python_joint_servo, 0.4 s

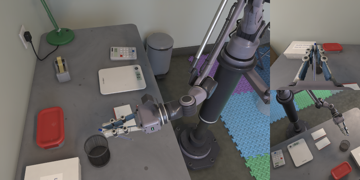R joints -39 45 152 -72 38 -104, 590 293 962, 98 3 -19, 3 -100 -1, 11. Camera 574 603 1490, -12 -64 -76, -98 19 0
arm.servo_j([-0.675, 0.786, 2.644, -1.256, 0.671, -1.807])
arm.gripper.move(0.011)

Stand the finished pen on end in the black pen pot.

arm.servo_j([-0.597, 0.951, 2.749, -1.790, 0.565, -1.385])
arm.gripper.move(0.008)
